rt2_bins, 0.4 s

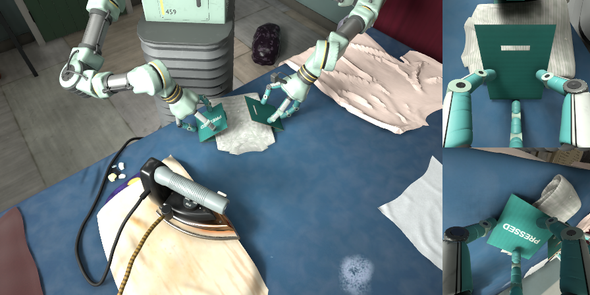R 400 93 38, -13 51 -85, -21 82 53, 76, tips 0 -46 146, 40 24 147, -39 23 146. L 341 312 39, 13 -51 -85, -73 -63 26, 76, tips 0 47 147, 41 -23 147, -39 -23 149. Base. Camera 1056 207 780, -60 -6 -80, -8 100 -1

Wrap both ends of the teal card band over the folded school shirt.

0 126 137 127 107 122 129 89 128 122 129 134 131 128 124 130 129 131 120 126 153 134 128 84 128 131 128 132 125 128 123 125 125 128 128 128
